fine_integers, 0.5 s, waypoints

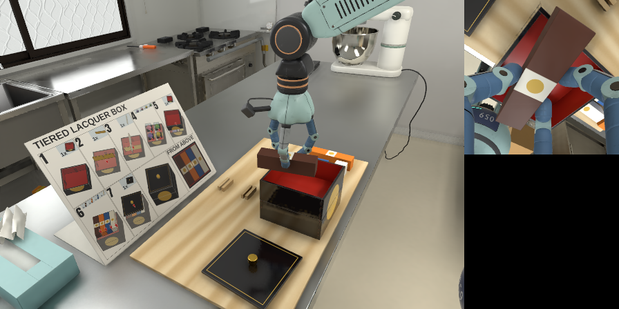R 432 -49 186, 0 -1 -100, -3 -100 1, 36, tips 0 -29 147, 20 14 145, -20 14 145. Base. Camera 317 577 553, 32 -80 -50, -94 -35 -4
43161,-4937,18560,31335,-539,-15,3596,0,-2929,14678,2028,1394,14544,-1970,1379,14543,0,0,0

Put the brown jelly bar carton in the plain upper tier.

40507,-6052,17468,31126,-3380,-105,2071,0,-1920,14369,1628,892,14243,-1370,778,14244,-9,-5,0
